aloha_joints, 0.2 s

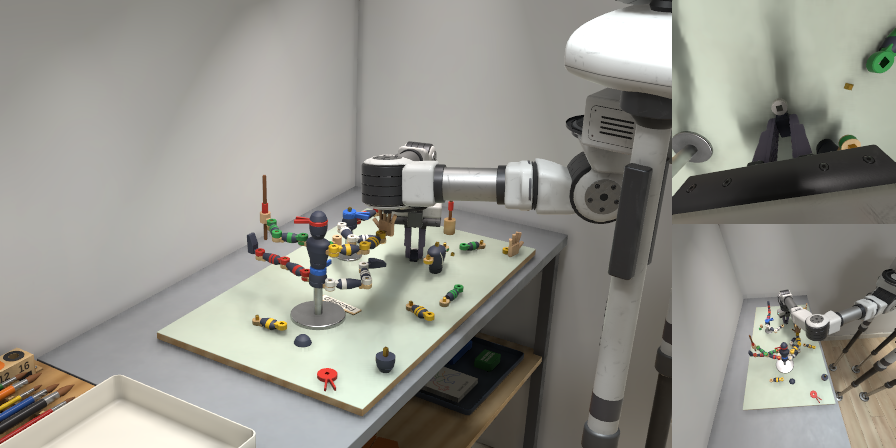R joints -33 87 101 102 95 80 -12, 712 -155 36, -1 1 -100, -85 -52 0, 17. Torso joints 673. Base. Camera -317 1373 866, 59 -71 -38, -77 -64 1
[-0.570, 1.515, 1.765, 1.783, 1.663, 1.401, -0.202, 0.15, 0.673, 0.000, 0.000, 0.000]

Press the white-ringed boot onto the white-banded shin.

[-0.577, 1.530, 1.750, 1.793, 1.647, 1.413, -0.206, 0.00, 0.673, 0.000, 0.000, 0.000]
